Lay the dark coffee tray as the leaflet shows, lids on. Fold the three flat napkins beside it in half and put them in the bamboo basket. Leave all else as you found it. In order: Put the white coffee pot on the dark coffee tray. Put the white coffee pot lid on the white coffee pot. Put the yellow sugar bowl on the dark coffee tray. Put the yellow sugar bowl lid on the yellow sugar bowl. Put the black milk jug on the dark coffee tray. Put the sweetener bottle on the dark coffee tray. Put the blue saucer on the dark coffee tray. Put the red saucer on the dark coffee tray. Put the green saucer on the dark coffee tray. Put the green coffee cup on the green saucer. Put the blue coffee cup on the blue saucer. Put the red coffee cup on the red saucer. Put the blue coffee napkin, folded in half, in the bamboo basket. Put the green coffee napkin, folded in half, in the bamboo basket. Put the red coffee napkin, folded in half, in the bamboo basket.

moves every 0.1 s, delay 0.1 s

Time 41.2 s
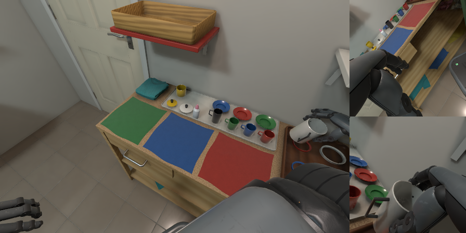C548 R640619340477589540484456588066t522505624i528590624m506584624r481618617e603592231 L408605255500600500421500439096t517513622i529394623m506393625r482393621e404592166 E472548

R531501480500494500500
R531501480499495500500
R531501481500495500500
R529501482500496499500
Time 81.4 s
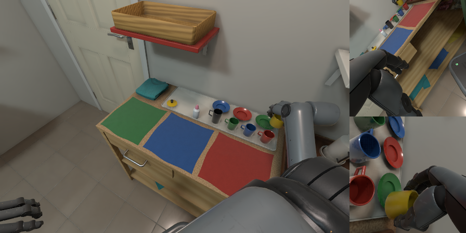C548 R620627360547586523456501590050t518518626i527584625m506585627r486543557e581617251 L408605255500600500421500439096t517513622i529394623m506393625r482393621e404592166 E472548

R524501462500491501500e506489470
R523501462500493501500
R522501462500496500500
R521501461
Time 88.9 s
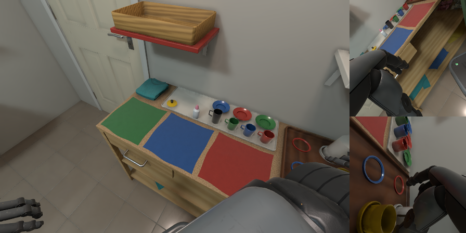C548 R648625303544582535449491585068t517490623i529604624m506544582r487540566e573604214 L408606255500600500421500439096t517513622i529394623m506393625r482393621e404592166 E472548

Rm500500495
hold
hold
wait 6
R498499507t499511502i499491502
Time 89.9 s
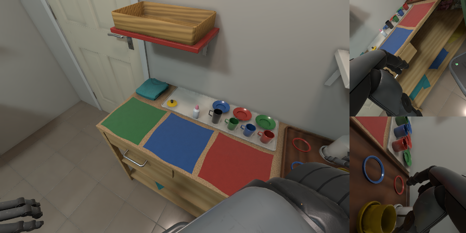C548 R648625303544582535449491585071t517487622i529605624m506543575r487540566e573604214 L408606255500600500421500439096t517513622i529394623m506393625r482393621e404592166 E472548

R495498516501499499500t500516502i499486502
R492496526502498498500t500517501i499485501
R490494534503498498500t500512500i499490500
R488493540503497498500t499511500i499491500
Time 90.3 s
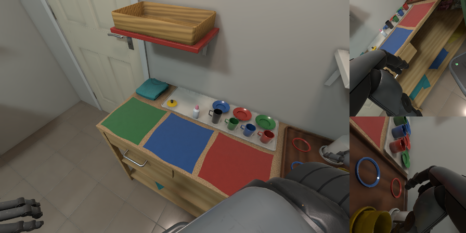C548 R646624309545581537448491585050t517502624i528592626m506543575r487540566e574605216 L408606255500600500421500439096t517513622i529394623m506393625r482393621e404592166 E472548

R487493542503497498500t500513500i499490500e508510521
R487493542504497498500t500514500i499490500
R486493542504498498500i499490500
R483494540t500497500i500498500
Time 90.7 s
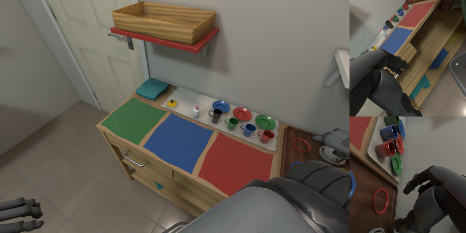C548 R640621327545578543444488582029t517516624i527580625m506543575r487540566e578609225 L408606255500600500421500439096t517513622i529394623m506393625r482393621e404592166 E472548

R479495539501499499500t500502500i499494499m500500499r500500499
R475496537501499499500t500500499m500501500r500500501e499511523
R472497535501501499500t500504500
R468498533499502500500t500503500i500496500r500500501
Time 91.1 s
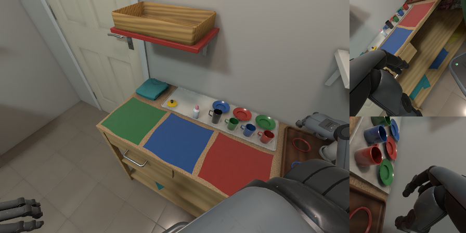C548 R632618344546576545442487581022t517519624i526573625m506544574r487540566e580613234 L408606255500600500421500439096t517513622i529394623m506393625r482393621e404592166 E472548

R466499531498502500500t500507499i499492499m500500497r500500497
R465499530498503500500t500501500i500499500m500499500r500500499e501504516
R465499529499503500500t500499500i500502500e501504517
R465499529499502500500
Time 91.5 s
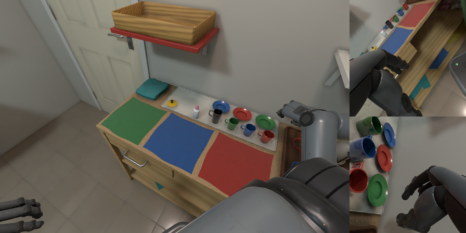C548 R616617359548577542446489583015t517524623i525568624m506544574r487540565e579617245 L408606255500600500421500439096t517513622i529394623m506393625r482393621e404592166 E472548

R464499529499502501500r500500501
R464499527498502500500
R462499525
R460498523499501499500
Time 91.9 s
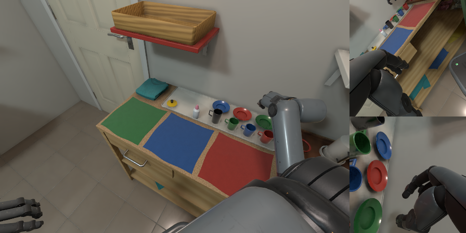C548 R600616371549578538449490585019t517522623i526571625m506543575r487540567e575620257 L408606255500600500421500439096t517513622i529394623m506393625r482393621e404592166 E472548

R459497520e482506523
R459497518500500499500e481506521
R458497516500500498500
R457496514500500498500
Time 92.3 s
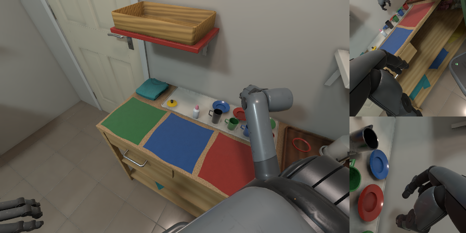C548 R583615379551577538450491586019t517522623i526571625m506543575r487540567e567623266 L408606255500600500421500439096t517513622i529394623m506393625r482393621e404592166 E472548

R456496513500499498500
R456496512500499498500
R456496512500499498500e497497517
R457496512500499498500e500496519
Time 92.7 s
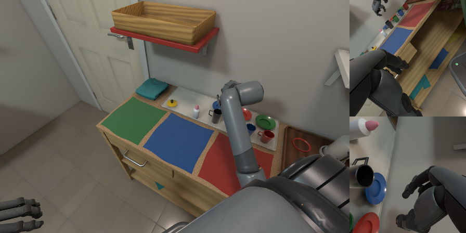C548 R566613384553576538449493586019t517522623i526571625m506543575r487540567e562623272 L408606255500600500421500439096t517513622i529394623m506393625r482393621e404592166 E472548

R458497513500499498500
R457498513500500498500
R456498513501500498500
R457501513502501499500
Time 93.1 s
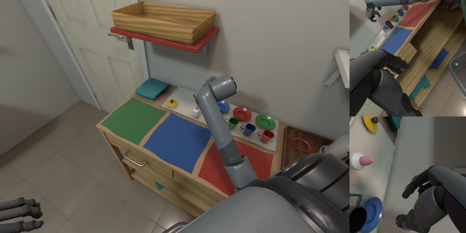C548 R545612390556574538449494586019t517522623i526571625m506543575r487540567e556622282 L408606255500600500421500439096t517513622i529394623m506393625r482393621e404592166 E472548

R457504514502502499500
R458507515503503500500e487494518
R459511516504505501500e491493518
R461514516505506501500e485494516
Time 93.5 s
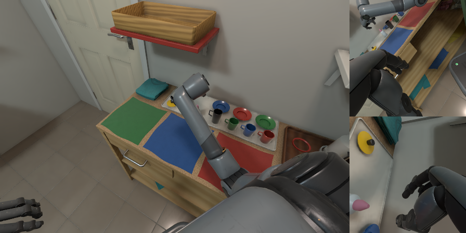C548 R529613396557572539451492587019t517522623i526571625m506543575r487540567e550621288 L408606255500600500421500439096t517513622i529394623m506393625r482393621e404592166 E472548

R461516516505506501500e485493517
R461516515505507501500e487490520
R462516515506507501500e482489519
R463516515506506502500e479489518
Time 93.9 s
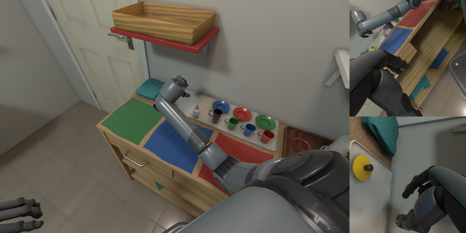C548 R512619403560570538460485591019t517522623i526571625m506543575r487540567e544617296 L408606255500600500421500439096t517513622i529394623m506393625r482393621e404592166 E472548

R465517514505506502500e482487519
R476519509503504501500e488490514
R487521504
R493519501500500501500
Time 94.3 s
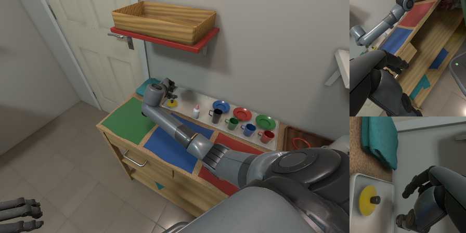C548 R498627408563568537469478592019t517522623i526571625m506543575r487540567e536612304 L408606255500600500421500439096t517513622i529394623m506393625r482393621e404592166 E472548

R496514500
R499507499
hold
R501500500
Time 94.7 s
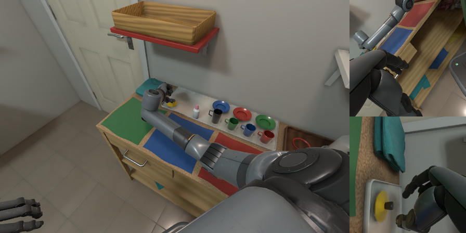C548 R495633409562569537469478592019t517522623i526571625m506543575r487540567e534612303 L408606255500600500421500439096t517513622i529394623m506393625r482393621e404592166 E472548

hold
hold
R500500500
R500501500
R500502500
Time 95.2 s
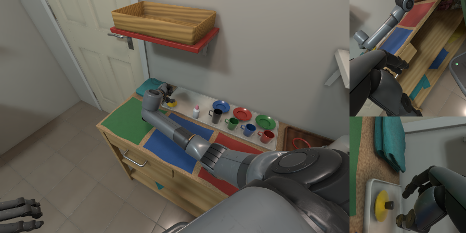C548 R495633409562569537469478592019t517522623i526571625m506543575r487540567e535612303 L408606255500600500421500439096t517513622i529394623m506393625r482393621e404592166 E472548

R500504500501500500500
R500505500
R500506500
R500505500
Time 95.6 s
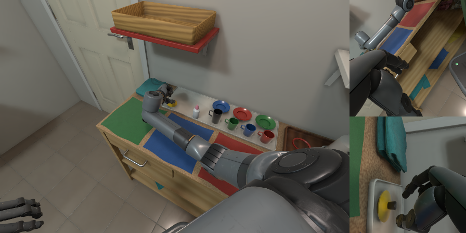C548 R495635409562569538469477592019t517522623i526571625m506543575r487540567e535612303 L408606255500600500421500439096t517513622i529394623m506393625r482393621e404592166 E472548

R500506500
R500506500
R500506500
R500505500
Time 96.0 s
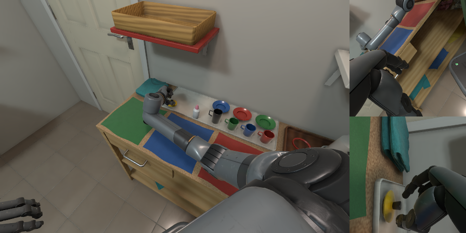C548 R495637409562569538469477592019t517522623i526571625m506543575r487540567e535612303 L408606255500600500421500439096t517513622i529394623m506393625r482393621e404592166 E472548

R500505500
R500504500
R500503500
hold
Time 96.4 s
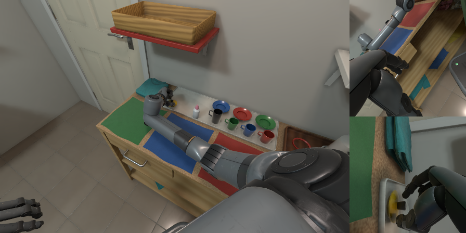C548 R495639409562569538469477592019t517522623i526571625m506543575r487540567e535612303 L408606255500600500421500439096t517513622i529394623m506393625r482393621e404592166 E472548

hold
Rt500501500i500501500
Rt500505500i500496500
hold
Rt500505500
Rt500504500i500496500
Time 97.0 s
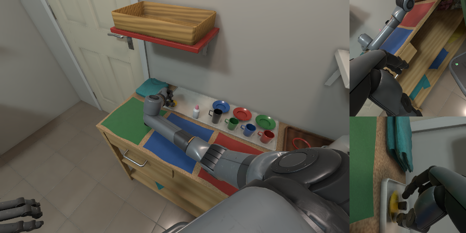C548 R495640409562569538469477592014t517525623i525568625m506543575r487540567e535612303 L408606255500600500421500439096t517513622i529394623m506393625r482393621e404592166 E472548

Rt500503500i500496500
Rt500503500
Rt500504500i500496500
Rt500504500i500496500
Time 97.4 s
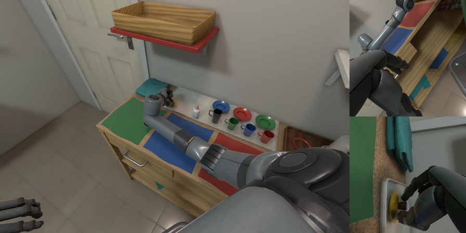C548 R495640409562569538469477592008t517529624i525563625m506543575r487540567e535612303 L408606255500600500421500439096t517513622i529394623m506393625r482393621e404592166 E472548

Rt500504500i500496500
Rt500500499i500499500
Rt501504499i500496499m500500499r500500499
Rt501509497i499492497m500500497r500500497
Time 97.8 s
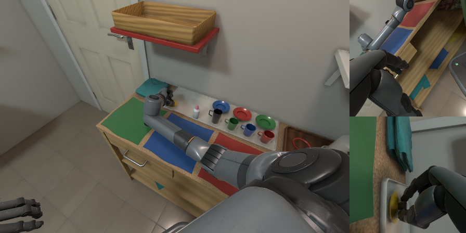C548 R495640409562569538469477592004t517531624i525561625m506543575r487540567e535612303 L408606255500600500421500439096t517513622i529394623m506393625r482393621e404592166 E472548

Rt501511497i499490496
Rt501511497m500500497r500500497
Rt502511497i499490496m500500497r500500497
Rm500500497r500500497
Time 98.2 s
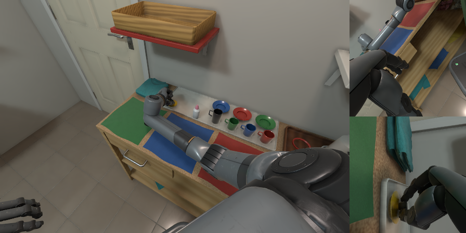C548 R495640409562569538469477592002t516533623i525560624m506543572r487540564e535612303 L408606255500600500421500439096t517513622i529394623m506393625r482393621e404592166 E472548

Rt503512497m500500497r500500497
Ri499490497m500500497r500500497
Rm500500497
R500495501i499489496m500500497r500501498
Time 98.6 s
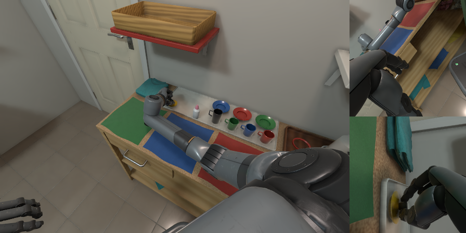C548 R495640409562569538469477592002t516534623i525560624m506543568r487540559e535612303 L408606255500600500421500439096t517513622i529394623m506393625r482393621e404592166 E472548

R500488501
R509483501m500501498r500501498
R522482501500499500500
R534484501
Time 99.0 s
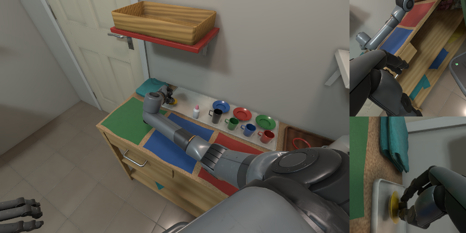C548 R498634409562569538469477592002t516534623i525560624m506544565r487541557e538613303 L408606255500600500421500439096t517513622i529394623m506393625r482393621e404592166 E472548

R540486501499498499500m500501499r500501499
R542487501
R542487501499499500500
R542487499499498500500
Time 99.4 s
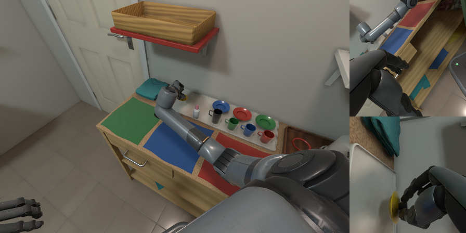C548 R515628410561569539466478592003t516533623i525560624m506545564r486542556e549615299 L408606255500600500421500439096t517513622i529394623m506393625r482393621e404592166 E472548

R542488497499498500500
R542489493499498500500e532501488
R541490490499497499500
R540491485500496499500
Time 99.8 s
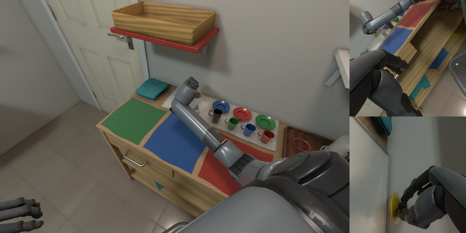C548 R531624408560569540463479591003t516534623i525560624m506545564r486542556e559616295 L408606255500600500421500439096t517513622i529394623m506393625r482393621e404592166 E472548

R539492481500496500500
R539493478500495500500
R538494477500495500500
R538495476500495500500
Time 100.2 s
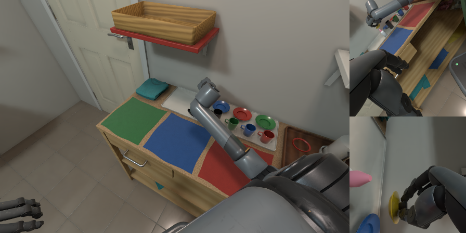C548 R550620399557569545456480587003t516534623i525560624m506545564r486542556e577616281 L408606255500600500421500439096t517513622i529394623m506393625r482393621e404592166 E472548

R537495476500495500500
R537495476500495500500
R537494476500495500500t504512496
R537495476500496500500
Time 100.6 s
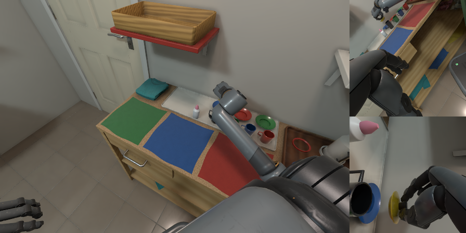C548 R563618390554569549450480584003t516533623i525560624m506545564r486542556e587613270 L408606255500600500421500439096t517513622i529394623m506393625r482393621e404592166 E472548

R537496475500496500500
R537497475500496500500
R537497474500496500500
R537498474500496500500
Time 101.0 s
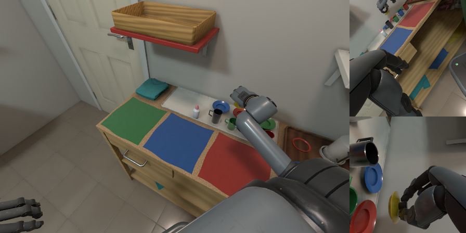C548 R579617380550569552444480580003t516534623i525560624m506545564r486542556e598605253 L408606255500600500421500439096t517513622i529394623m506393625r482393621e404592166 E472548

R536498474500497500500
R536498473500497500500
R536499473500497500500
R536499473500497500500
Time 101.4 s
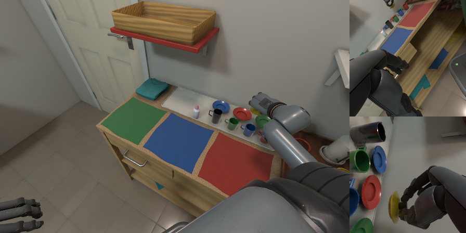C548 R596616367547569555439480576003t517534623i525560624m506545564r486542556e606589233 L408606255500600500421500439096t517513622i529394623m506393625r482393621e404592166 E472548

R536499473500497500500
R534499475500497500500
R532499477500497500500e502469480
R530499478500497500500e492491480
